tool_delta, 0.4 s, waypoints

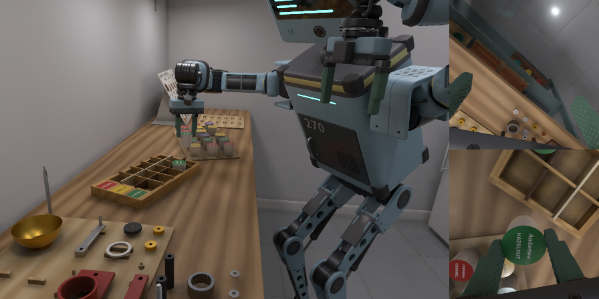R -121 300 1069, -1 100 0, -93 -1 -38, 45. L 249 94 620, 0 100 0, 45 0 -89, 110. Base. Camera 421, 2 31 95, 100 -5 0

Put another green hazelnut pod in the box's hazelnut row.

R566514500500500503498 L500500500500500500500 B500500500
